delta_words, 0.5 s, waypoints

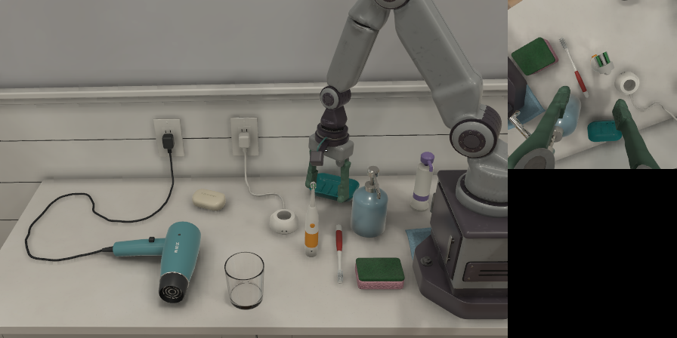R 134 707 962, -5 100 -6, -74 1 67, 71. Camera 859, -2 56 83, 100 4 0

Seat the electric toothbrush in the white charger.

R left 36 down 29 near 45 tipaway 0 close 22
